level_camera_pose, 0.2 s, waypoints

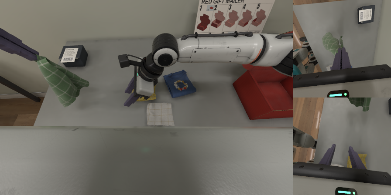R -77 429 229, -47 88 -3, -3 2 100, 50. L -325 235 262, 12 95 28, -5 -27 96, 2. Base. Head 0 62. Camera 565, 0 88 47, 100 0 0
R481607307453588497497502600050 L419559315512595528495473596002 B500500500 E500500

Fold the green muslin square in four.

L419559315512595528495473596001
